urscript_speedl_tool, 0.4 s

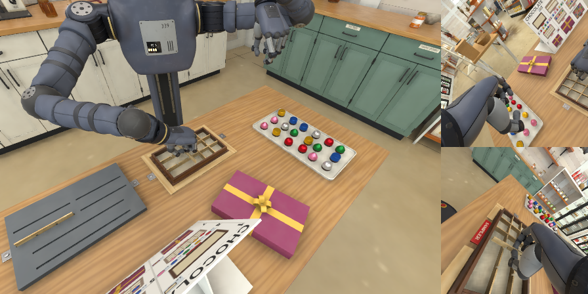R -90 502 453, 13 99 2, 79 -11 60, 0, tips 18 38 106, 19 53 107, 7 44 67, -10 41 60, -21 41 54. L 128 251 588, 0 100 0, -33 0 94, 22, tips 16 -21 106, 17 -73 108, 6 -44 74, -10 -40 66, -22 -39 60. Base. Camera 515, 3 72 69, 100 -4 0

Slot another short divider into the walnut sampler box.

speedl(in_tool([0.009, 0.000, 0.012, 0.01, 0.06, 0.00]), a=5) # right
rq_move(255) # right
set_thumb([0.000, 0.000, 0.000]) # right
set_index([0.000, 0.000, 0.000]) # right
set_middle([0.000, 0.000, 0.000]) # right
set_ring([0.000, 0.000, 0.000]) # right
set_little([0.000, 0.000, 0.000]) # right
speedl(in_tool([0.000, 0.000, 0.000, 0.00, 0.00, 0.00]), a=5) # left
rq_move(195) # left
set_thumb([0.000, 0.000, 0.000]) # left
set_index([0.000, 0.000, 0.000]) # left
set_middle([0.000, 0.000, 0.000]) # left
set_ring([0.000, 0.000, 0.000]) # left
set_little([0.000, 0.000, 0.000]) # left
set_base([0.000, 0.000, 0.000])
